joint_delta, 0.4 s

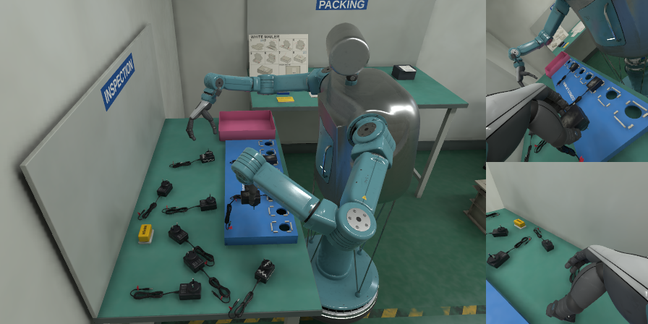R joints 78 37 -56 81 77 -73 38, 608 -154 158, -26 41 -87, 96 16 -21, 76, tips 15 1 124, 21 92 125, 4 92 126. L joints 63 63 -39 107 110 -87 -49, 436 264 179, 0 -3 -100, -1 100 -3, 33, tips 15 -23 124, 20 -70 125, 4 -71 126. Torso joints 253. Base. Camera 489 1033 838, -3 -82 -57, -100 4 0

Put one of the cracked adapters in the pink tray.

R488546432610348547421501t500500500i500500500m500501500 L332668510673523668454485t502472492i500519495m500511497 B500500500
